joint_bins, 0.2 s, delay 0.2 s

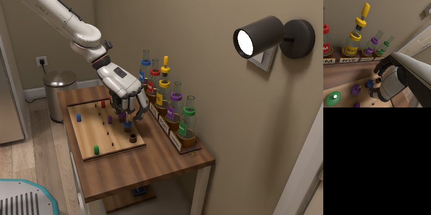R joints 7 17 119 -70 30 84, 619 -138 90, 0 -2 -100, 70 -71 1, 55, tips 22 28 177, 34 104 178, 9 104 177, -14 57 94, -30 55 85. Torso joints 464. Base. Camera 364 -945 690, 36 75 -56, 91 -40 5

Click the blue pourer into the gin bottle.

129 134 129 114 124 145 92 128 130 128 128 128 128 128 128 128 128 128 128 128 128 128 128 128 128 128
